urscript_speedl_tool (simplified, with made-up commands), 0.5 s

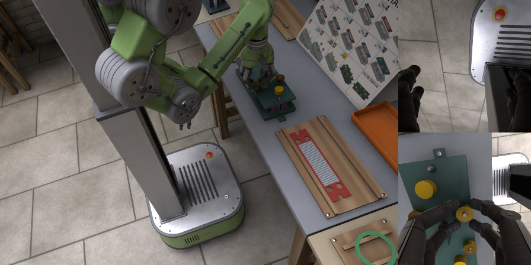R 80 710 730, 0 100 0, -98 0 -20, 13, tips 18 -15 147, 18 15 147, -18 14 147, -18 -14 147. L -251 1076 952, -27 96 5, 28 12 -95, 126, tips 18 74 147, 18 -74 147, -18 -74 147, -18 74 147. Base. Camera 1601, -12 78 61, 99 15 0

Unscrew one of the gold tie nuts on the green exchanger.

right: speedl(in_tool([-0.001, 0.000, 0.000, 0.00, 0.00, 2.16]), a=5)
right: rq_move(228)
right: set_thumb([0.000, 0.000, 0.000])
right: set_index([0.000, 0.000, 0.000])
right: set_middle([0.000, 0.000, 0.000])
right: set_ring([0.000, 0.000, 0.000])
left: speedl(in_tool([0.000, 0.000, 0.000, 0.00, 0.00, 0.00]), a=5)
left: rq_move(0)
left: set_thumb([0.000, 0.000, 0.000])
left: set_index([0.000, 0.000, 0.000])
left: set_middle([0.000, 0.000, 0.000])
left: set_ring([0.000, 0.000, 0.000])
set_base([0.000, 0.000, 0.000])
